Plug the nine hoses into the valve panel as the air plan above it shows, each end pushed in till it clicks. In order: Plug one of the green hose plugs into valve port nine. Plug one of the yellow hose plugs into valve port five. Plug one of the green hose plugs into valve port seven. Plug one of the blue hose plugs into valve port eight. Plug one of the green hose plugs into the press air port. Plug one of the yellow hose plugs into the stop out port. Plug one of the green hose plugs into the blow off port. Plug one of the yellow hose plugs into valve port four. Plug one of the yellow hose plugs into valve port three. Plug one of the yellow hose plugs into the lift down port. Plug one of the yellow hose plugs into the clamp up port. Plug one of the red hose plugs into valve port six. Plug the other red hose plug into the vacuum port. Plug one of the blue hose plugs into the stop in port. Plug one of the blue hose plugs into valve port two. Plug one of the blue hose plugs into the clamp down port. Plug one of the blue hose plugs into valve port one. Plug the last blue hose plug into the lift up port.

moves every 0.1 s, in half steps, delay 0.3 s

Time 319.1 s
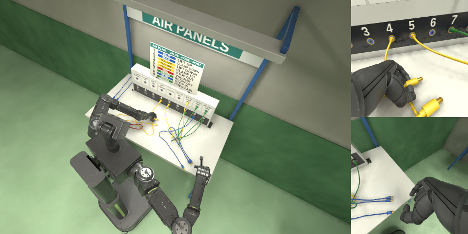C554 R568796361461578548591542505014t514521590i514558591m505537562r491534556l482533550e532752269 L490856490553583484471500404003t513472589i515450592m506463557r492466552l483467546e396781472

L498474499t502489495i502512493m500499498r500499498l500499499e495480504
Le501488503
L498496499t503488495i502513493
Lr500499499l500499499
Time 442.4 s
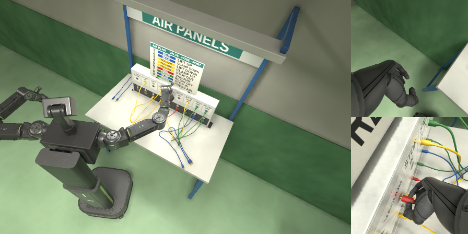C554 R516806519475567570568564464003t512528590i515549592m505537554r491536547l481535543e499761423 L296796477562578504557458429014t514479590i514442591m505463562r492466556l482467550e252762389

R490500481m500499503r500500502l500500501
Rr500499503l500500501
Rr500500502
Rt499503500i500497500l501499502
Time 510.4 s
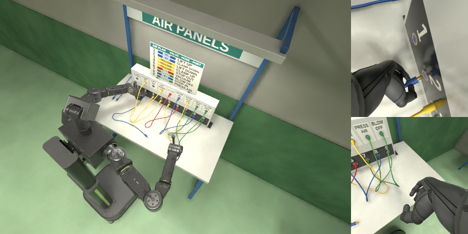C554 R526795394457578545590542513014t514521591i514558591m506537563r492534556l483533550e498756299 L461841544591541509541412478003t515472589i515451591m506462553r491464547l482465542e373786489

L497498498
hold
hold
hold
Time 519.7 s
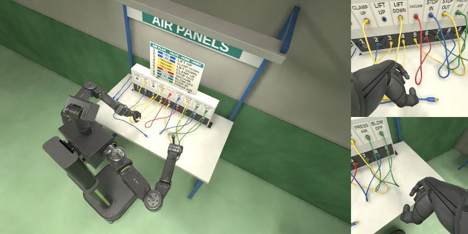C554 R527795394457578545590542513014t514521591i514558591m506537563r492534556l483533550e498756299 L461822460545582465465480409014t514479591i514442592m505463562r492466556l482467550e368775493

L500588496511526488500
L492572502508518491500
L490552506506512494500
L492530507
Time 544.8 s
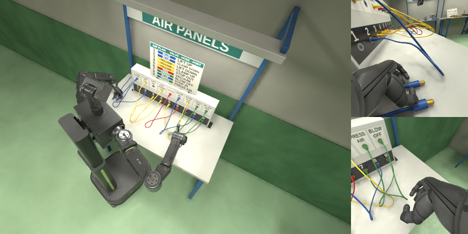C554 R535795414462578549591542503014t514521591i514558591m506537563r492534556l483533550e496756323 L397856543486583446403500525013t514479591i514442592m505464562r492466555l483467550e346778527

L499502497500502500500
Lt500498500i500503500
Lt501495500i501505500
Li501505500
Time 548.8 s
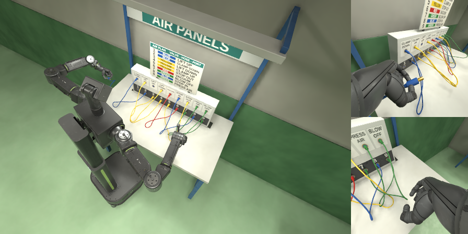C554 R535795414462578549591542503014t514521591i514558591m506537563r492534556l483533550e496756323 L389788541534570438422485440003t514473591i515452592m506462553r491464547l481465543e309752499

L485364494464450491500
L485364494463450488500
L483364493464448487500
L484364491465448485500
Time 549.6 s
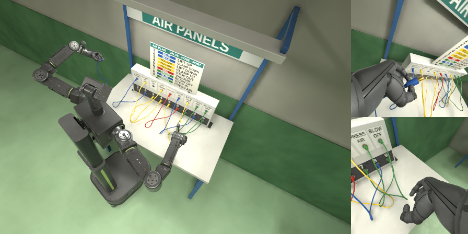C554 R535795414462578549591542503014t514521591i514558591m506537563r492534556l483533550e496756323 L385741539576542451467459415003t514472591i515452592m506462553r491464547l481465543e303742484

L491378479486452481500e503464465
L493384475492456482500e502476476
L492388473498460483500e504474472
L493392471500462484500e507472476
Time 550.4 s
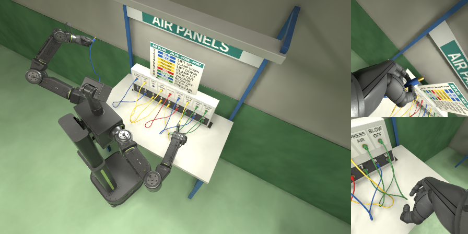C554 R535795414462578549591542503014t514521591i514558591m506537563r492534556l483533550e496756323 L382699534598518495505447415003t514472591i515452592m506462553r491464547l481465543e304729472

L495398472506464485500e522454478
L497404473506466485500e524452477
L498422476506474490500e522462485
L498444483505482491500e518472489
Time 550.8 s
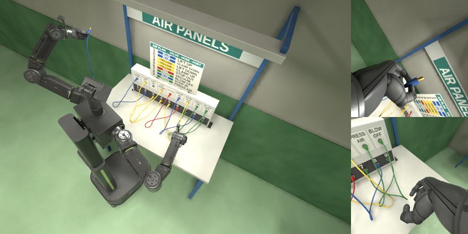C554 R535795414462578549591542503014t514521591i514558591m506537563r492534556l483533550e496756323 L382680530598510516519448416003t514472591i515452592m506462553r491464547l481465543e307722469

L498468492503490495500e510486494
hold
hold
hold
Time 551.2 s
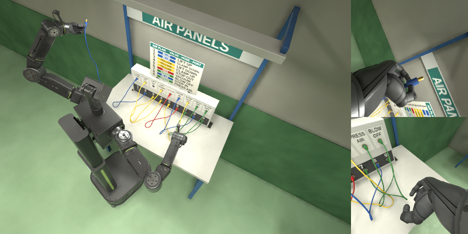C554 R535795414462578549591542503014t514521591i514558591m506537563r492534556l483533550e496756323 L382668526595504531529449419003t514472591i515452592m506462553r491464547l481465543e311715466

hold
hold
hold
L500502500
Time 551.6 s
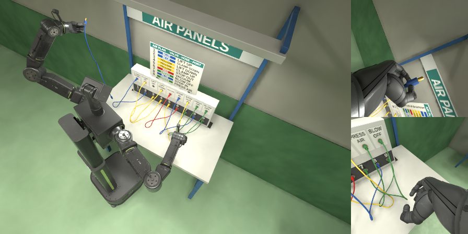C554 R535795414462578549591542503014t514521591i514558591m506537563r492534556l483533550e496756323 L381667527595503532529450419003t514472591i515452592m506462553r491464547l481465543e311714465

hold
L499502502
hold
hold
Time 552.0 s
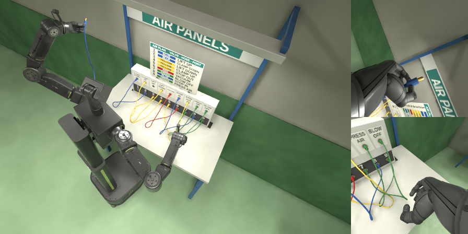C554 R535795414462578549591542503014t514521591i514558591m506537563r492534556l483533550e496756323 L382667527595503532529450419003t514472591i515452592m506462553r491464547l481465543e311714465

hold
hold
hold
hold
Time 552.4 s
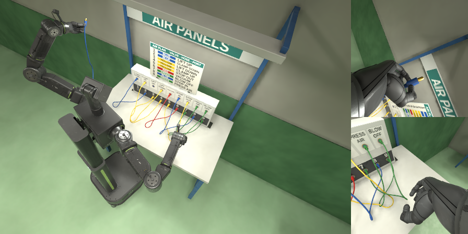C554 R535795414462578549591542503014t514521591i514558591m506537563r492534556l483533550e496756323 L382667527595503532529450419003t514472591i515452592m506462553r491464547l481465543e311714465

hold
Li505522483
hold
hold
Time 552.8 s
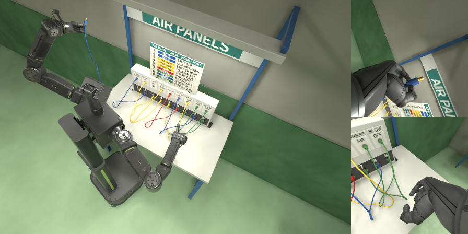C554 R535795414462578549591542503014t514521591i514558591m506537563r492534556l483533550e496756323 L382667527595503532529450419003t514472591i515452592m506462553r491464547l481465543e311714465

hold
hold
hold
hold
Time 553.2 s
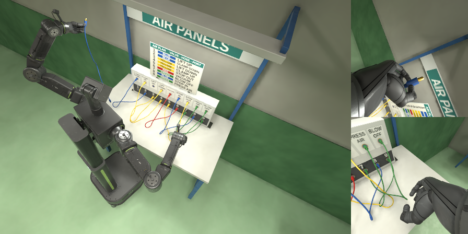C554 R535795414462578549591542503014t514521591i514558591m506537563r492534556l483533550e496756323 L382667527595503532529450419003t514472591i515452592m506462553r491464547l481465543e311714465

hold
hold
hold
hold
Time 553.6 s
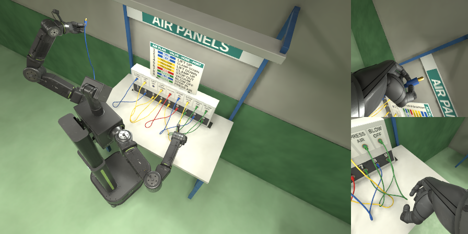C554 R535795414462578549591542503014t514521591i514558591m506537563r492534556l483533550e496756323 L382667527595503532529450419003t514472591i515452592m506462553r491464547l481465543e311714465

hold
hold
hold
hold
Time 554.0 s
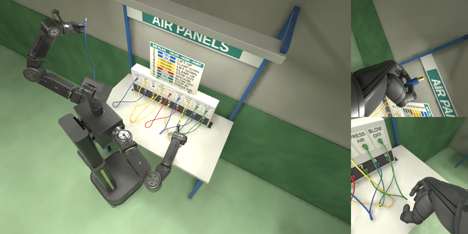C554 R535795414462578549591542503014t514521591i514558591m506537563r492534556l483533550e496756323 L382667527595503532529450419003t514472591i515452592m506462553r491464547l481465543e311714465

hold
hold
hold
hold
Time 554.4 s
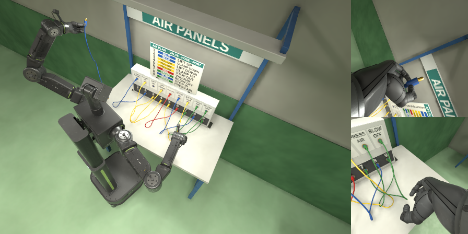C554 R535795414462578549591542503014t514521591i514558591m506537563r492534556l483533550e496756323 L382667527595503532529450419003t514472591i515452592m506462553r491464547l481465543e311714465

hold
hold
hold
hold
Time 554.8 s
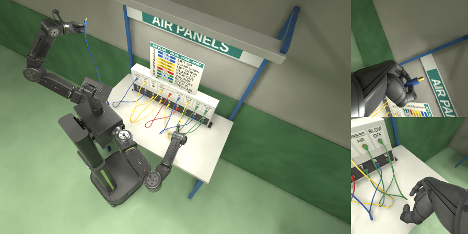C554 R535795414462578549591542503014t514521591i514558591m506537563r492534556l483533550e496756323 L382667527595503532529450419003t514472591i515452592m506462553r491464547l481465543e311714465

hold
hold
hold
hold
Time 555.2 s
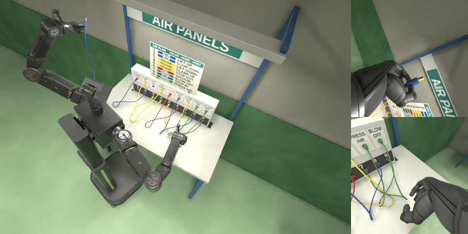C554 R535795414462578549591542503014t514521591i514558591m506537563r492534556l483533550e496756323 L382667527595503532529450419003t514472591i515452592m506462553r491464547l481465543e311714465

hold
hold
hold
hold
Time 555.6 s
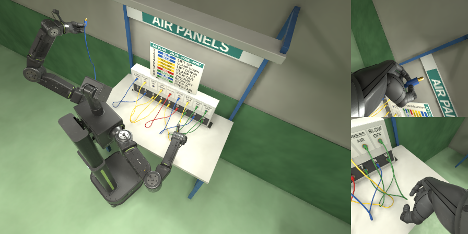C554 R535795414462578549591542503014t514521591i514558591m506537563r492534556l483533550e496756323 L382667527595503532529450419003t514472591i515452592m506462553r491464547l481465543e311714465

hold
hold
hold
Lt502478486i505522482
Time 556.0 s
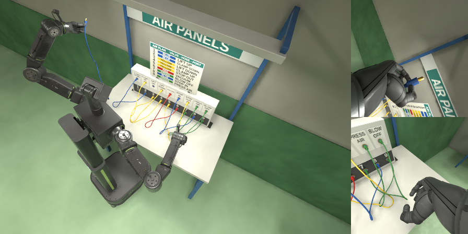C554 R535795414462578549591542503014t514521591i514558591m506537563r492534556l483533550e496756323 L382667527595503532529450419003t514472591i515452592m506462553r491464547l481465543e311714465

hold
hold
hold
hold
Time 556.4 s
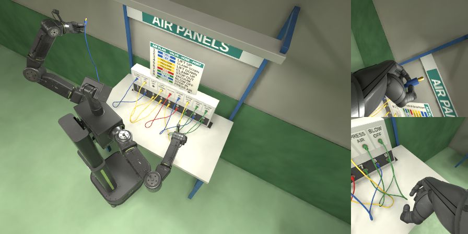C554 R535795414462578549591542503014t514521591i514558591m506537563r492534556l483533550e496756323 L382667527595503532529450419003t514472591i515452592m506462553r491464547l481465543e311714465

hold
hold
hold
hold
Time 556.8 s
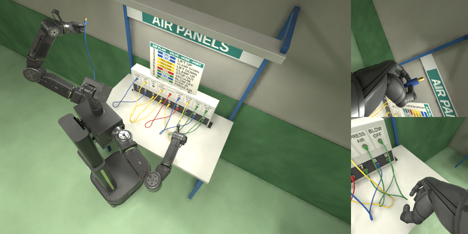C554 R535795414462578549591542503014t514521591i514558591m506537563r492534556l483533550e496756323 L382667527595503532529450419003t514472591i515452592m506462553r491464547l481465543e311714465

hold
hold
hold
hold
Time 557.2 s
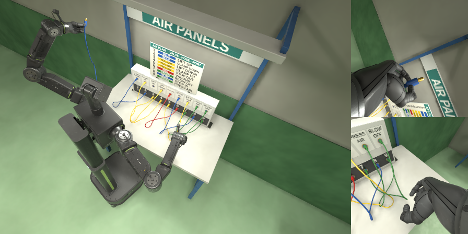C554 R535795414462578549591542503014t514521591i514558591m506537563r492534556l483533550e496756323 L382667527595503532529450419003t514472591i515452592m506462553r491464547l481465543e311714465

hold
hold
hold
hold
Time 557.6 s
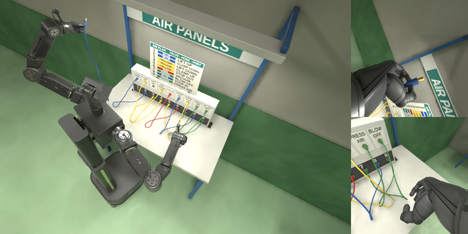C554 R535795414462578549591542503014t514521591i514558591m506537563r492534556l483533550e496756323 L382667527595503532529450419003t514472591i515452592m506462553r491464547l481465543e311714465

hold
hold
hold
hold
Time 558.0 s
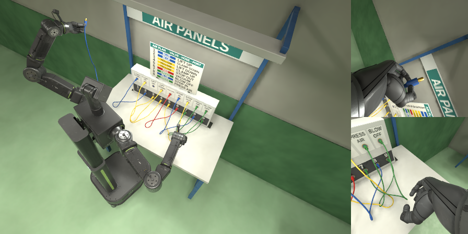C554 R535795414462578549591542503014t514521591i514558591m506537563r492534556l483533550e496756323 L382667527595503532529450419003t514472591i515452592m506462553r491464547l481465543e311714465

hold
hold
hold
hold
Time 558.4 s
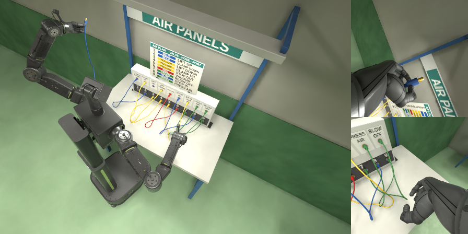C554 R535795414462578549591542503014t514521591i514558591m506537563r492534556l483533550e496756323 L382667527595503532529450419003t514472591i515452592m506462553r491464547l481465543e311714465

hold
hold
hold
hold
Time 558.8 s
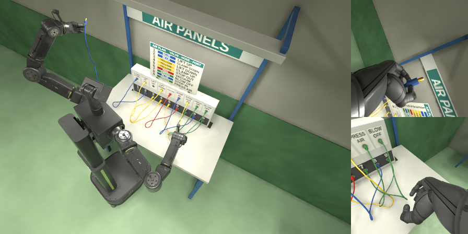C554 R535795414462578549591542503014t514521591i514558591m506537563r492534556l483533550e496756323 L382667527595503532529450419003t514472591i515452592m506462553r491464547l481465543e311714465

hold
hold
hold
hold
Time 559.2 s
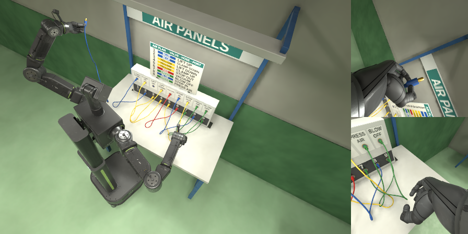C554 R535795414462578549591542503014t514521591i514558591m506537563r492534556l483533550e496756323 L382667527595503532529450419003t514472591i515452592m506462553r491464547l481465543e311714465

hold
hold
hold
hold
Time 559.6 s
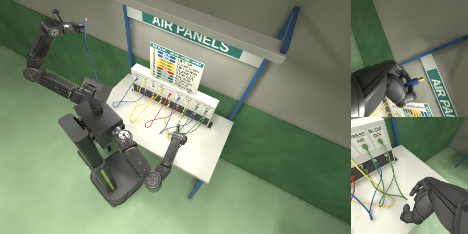C554 R535795414462578549591542503014t514521591i514558591m506537563r492534556l483533550e496756323 L382667527595503532529450419003t514472591i515452592m506462553r491464547l481465543e311714465

hold
hold
hold
hold
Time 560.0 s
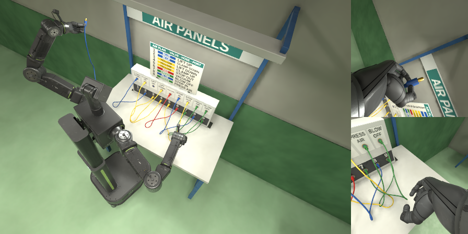C554 R535795414462578549591542503014t514521591i514558591m506537563r492534556l483533550e496756323 L382667527595503532529450419003t514472591i515452592m506462553r491464547l481465543e311714465

hold
hold
hold
hold
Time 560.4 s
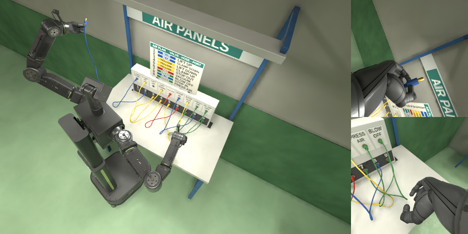C554 R535795414462578549591542503014t514521591i514558591m506537563r492534556l483533550e496756323 L382667527595503532529450419003t514472591i515452592m506462553r491464547l481465543e311714465

hold
hold
hold
hold
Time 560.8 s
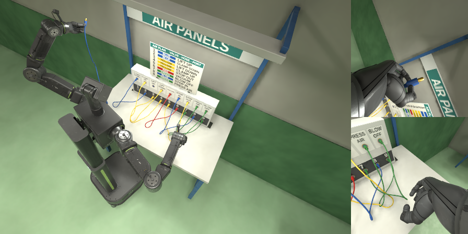C554 R535795414462578549591542503014t514521591i514558591m506537563r492534556l483533550e496756323 L382667527595503532529450419003t514472591i515452592m506462553r491464547l481465543e311714465

hold
hold
hold
hold
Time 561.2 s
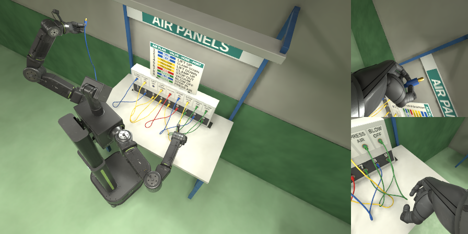C554 R535795414462578549591542503014t514521591i514558591m506537563r492534556l483533550e496756323 L382667527595503532529450419003t514472591i515452592m506462553r491464547l481465543e311714465

hold
hold
B500497500
B501490502
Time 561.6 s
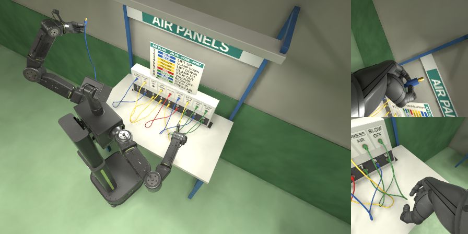C554 R535795414462578549591542503014t514521591i514558591m506537563r492534556l483533550e496756323 L382667527595503532529450419003t514472591i515452592m506462553r491464547l481465543e311714465

B502479504
B503467506
B504457507
B505449509
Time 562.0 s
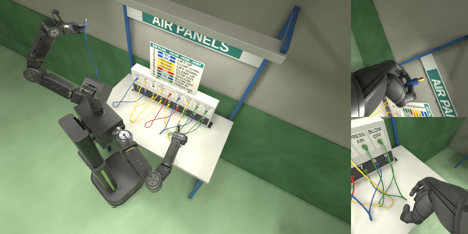C554 R536795413462579549591542503014t514521591i514558591m506537563r492534556l483533550e498756322 L382667526595503533529449419003t514472591i515452592m506462553r491464547l481465543e312714464

Lt503480488i505520484 B505444510
Lt503484491i504517488r500499499 B505440511
Lt502489495i503513492m500499499l500500499 B506439511
Lt501490495i502512492 B506439511
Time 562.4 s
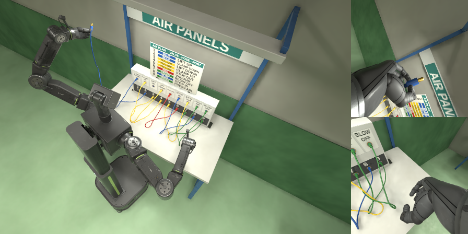C554 R552795404461578548591542505014t514521591i514558591m506537563r492534556l483533550e513756314 L395667512594503535531450419003t514472591i515452592m506462553r491464547l481465543e324714451

B505442510
Lm500500501l501500501 B505448509
B504455508
Lt503488494i498511493r500500501 B503464506
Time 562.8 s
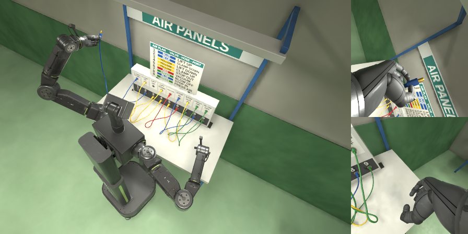C554 R572795393459578547590542508014t514521591i514558591m506537563r492534556l483533550e536756302 L412667496593503538534450421004t513473591i517452592m506461552r491463546l481465542e343714433

B502475504
B502487502
Lt505487494
Lt505485492i500514491
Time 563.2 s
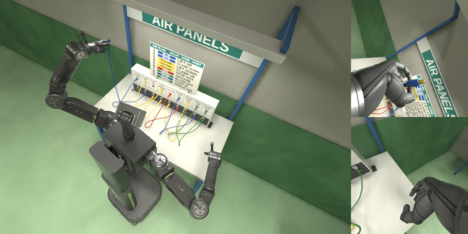C554 R587795385458578546590542510014t514521591i514558591m506537563r492534556l483533550e554756292 L425667485592503540536450421004t512473591i519452591m505462553r491463547l482465543e358714420

Lt506483490i501516489
Lt505480488i502518487
Lt504481489i503517488
Lt502486493i502513492m500500499r500500499l500500499
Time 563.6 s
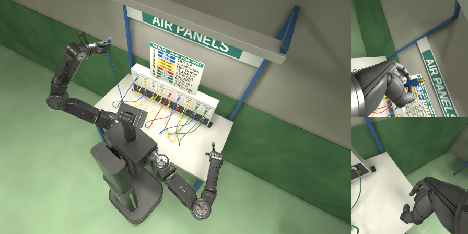C554 R588795385458578546590542510014t514521591i514558591m506537563r492534556l483533550e557756291 L425667485592503540536449422004t513473591i517452592m505462553r491463547l482465543e360714418

Lt502489495i502511494
hold
Li500511493
hold
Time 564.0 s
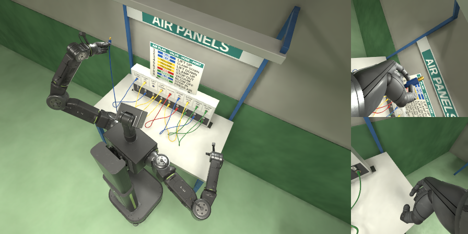C554 R588795384458578546590542510014t514521591i514558591m506537563r492534556l483533550e557756291 L426667484592503540536450421004t515473591i517452592m506462552r492464547l482465542e360714417

hold
hold
hold
hold
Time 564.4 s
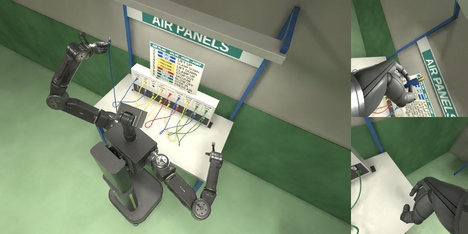C554 R588795384458578546590542510014t514521591i514558591m506537563r492534556l483533550e557756291 L426667485592503540536450421004t515473591i515452592m506462552r492464546l482465542e360714417

hold
hold
hold
hold
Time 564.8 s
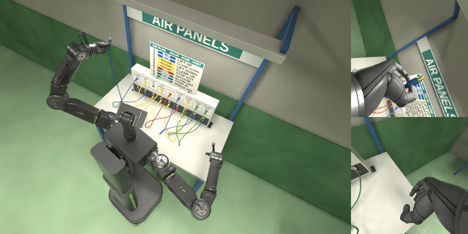C554 R588795384458578546590542510014t514521591i514558591m506537563r492534556l483533550e557756291 L426667484592503540536450421004t515473591i515452592m506462552r492464546l482465542e360714417

hold
hold
hold
hold
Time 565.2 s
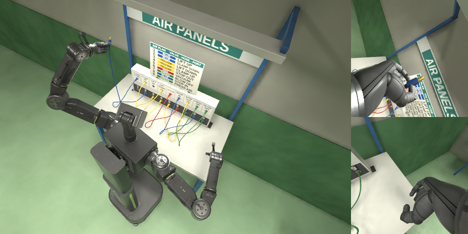C554 R588795384458578546590542510014t514521591i514558591m506537563r492534556l483533550e557756291 L426667484592503540536450421004t515473591i515452592m506462552r492464546l482465542e360714417

hold
hold
hold
hold
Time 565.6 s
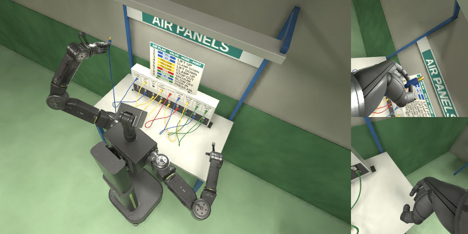C554 R588795384458578546590542510014t514521591i514558591m506537563r492534556l483533550e557756291 L426667484592503540536450421004t515473591i515452592m506462552r492464546l482465542e360714417

hold
hold
hold
hold
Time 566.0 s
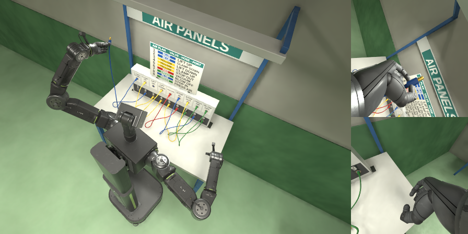C554 R588795384458578546590542510014t514521591i514558591m506537563r492534556l483533550e557756291 L426667484592503540536450421004t515473591i515452592m506462552r492464546l482465542e360714418

hold
hold
hold
hold
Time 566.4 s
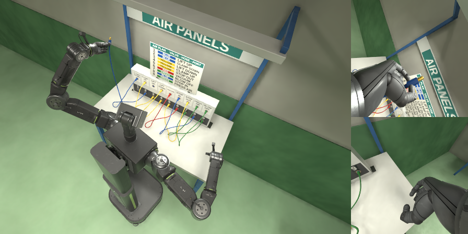C554 R588795384458578546590542510014t514521591i514558591m506537563r492534556l483533550e557756291 L426667484592503540536450421004t515473590i515452592m506462552r492464546l482465542e360714417

hold
hold
hold
hold
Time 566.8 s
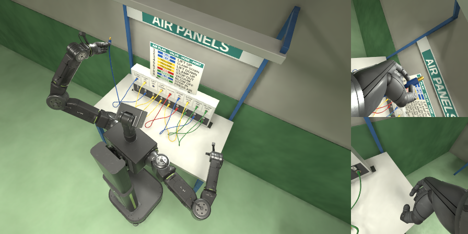C554 R588795384458578546590542510014t514521591i514558591m506537563r492534556l483533550e557756291 L426667484592503540536450421004t515473590i515452592m506462552r492464546l482465542e360714417

hold
hold
hold
hold
